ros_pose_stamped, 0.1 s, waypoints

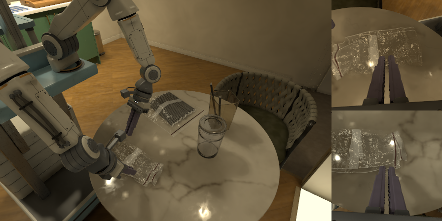R 767 19 841, 5 50 -87, 99 -10 0, 5. L 649 139 856, -8 -54 -84, -99 13 0, 6. Camera 1072 -223 1411, -43 63 -64, 83 56 0
right_pose: {position: {x: 0.7669, y: 0.0189, z: 0.8408}, orientation: {x: -0.717, y: -0.648, z: -0.191, w: 0.172}}
right_gripper: {position: 0.0051}
left_pose: {position: {x: 0.6489, y: 0.1387, z: 0.8559}, orientation: {x: 0.631, y: -0.721, z: 0.186, w: 0.216}}
left_gripper: {position: 0.0060}

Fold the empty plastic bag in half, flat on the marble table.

right_pose: {position: {x: 0.7679, y: 0.0186, z: 0.8399}, orientation: {x: -0.717, y: -0.648, z: -0.191, w: 0.172}}
right_gripper: {position: 0.0076}
left_pose: {position: {x: 0.6545, y: 0.1375, z: 0.8559}, orientation: {x: 0.629, y: -0.723, z: 0.186, w: 0.216}}
left_gripper: {position: 0.0080}
